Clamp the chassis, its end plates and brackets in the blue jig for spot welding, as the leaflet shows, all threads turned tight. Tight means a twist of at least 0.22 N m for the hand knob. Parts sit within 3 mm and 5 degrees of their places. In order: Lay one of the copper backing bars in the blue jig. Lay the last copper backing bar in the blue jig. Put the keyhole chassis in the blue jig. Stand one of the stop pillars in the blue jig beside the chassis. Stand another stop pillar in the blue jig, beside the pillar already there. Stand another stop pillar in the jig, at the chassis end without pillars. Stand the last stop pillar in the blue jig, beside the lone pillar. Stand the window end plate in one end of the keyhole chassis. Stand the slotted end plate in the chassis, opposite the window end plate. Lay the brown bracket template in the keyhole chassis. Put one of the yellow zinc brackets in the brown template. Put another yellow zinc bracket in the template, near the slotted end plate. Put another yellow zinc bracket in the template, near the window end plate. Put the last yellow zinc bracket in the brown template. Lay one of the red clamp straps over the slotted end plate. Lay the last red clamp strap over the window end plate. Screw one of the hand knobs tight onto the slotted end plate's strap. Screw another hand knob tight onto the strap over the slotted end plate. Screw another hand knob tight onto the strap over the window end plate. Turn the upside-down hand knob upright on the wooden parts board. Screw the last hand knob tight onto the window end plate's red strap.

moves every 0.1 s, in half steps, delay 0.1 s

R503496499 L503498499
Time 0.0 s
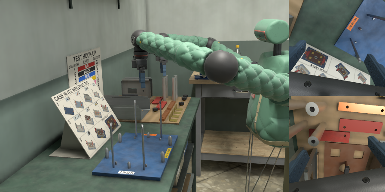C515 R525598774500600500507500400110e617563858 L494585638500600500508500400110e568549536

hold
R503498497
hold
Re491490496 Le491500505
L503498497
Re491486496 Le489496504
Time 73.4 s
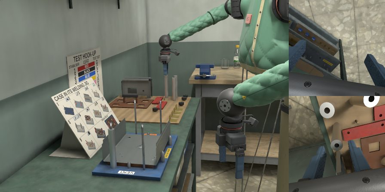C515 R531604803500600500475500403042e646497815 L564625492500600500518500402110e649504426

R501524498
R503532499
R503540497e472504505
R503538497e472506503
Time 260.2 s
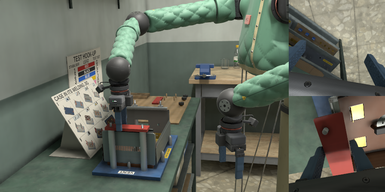C515 R476603538500600500524500597055e493513660 L564624491500600500518500402110e651504426

hold
hold
L501496503
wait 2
R503476503
R504454506
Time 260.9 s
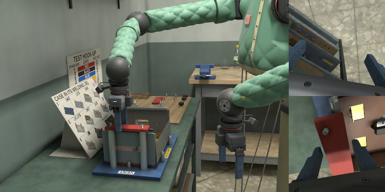C515 R476604538500600500524500597056e493513660 L564624491500600500518500402110e650504426

R505438519500504500500e496468509
R508438543500508500500
R510454576500514500500
R515476607500518500500
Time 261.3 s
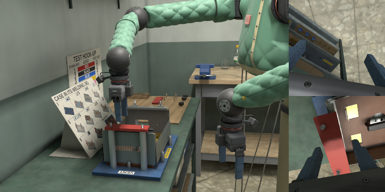C515 R476593542500600500526500596056e492506665 L564624491500600500518500402110e650505426

R516494623500522500500e494492600
R517496632500524500500e498494604
R519498628501524498500e504500606
R519498628501522498500e508496606
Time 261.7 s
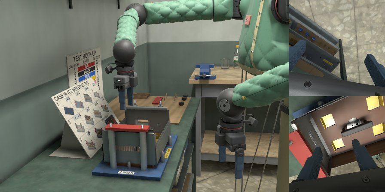C515 R480590566499600499540501591056e491502689 L564624492500600500518500402110e650504426

R520502629501522498500e514500609
R519496628500524500500e520500609
R519498628501524498500e526498611
R519500632501524498503e531496609
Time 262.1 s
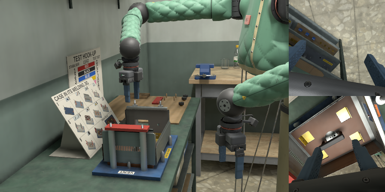C515 R484590592499600499555501583056e495501714 L564624491500600500518500402110e651504426

R519500628503522499500
R519498628502522501500
R519500628500524500500
R520506631500524500500e557502610
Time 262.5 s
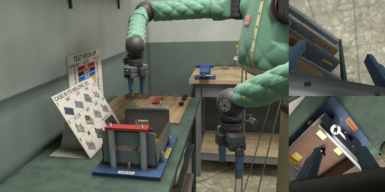C515 R489591618499600500568501573059e504499739 L564624492500600500518500402110e651505426

R519514628501524498500e559502600
R518522625501522498500e563508595
R518530625501522498500e570514596
R518528625500522500500e575512589
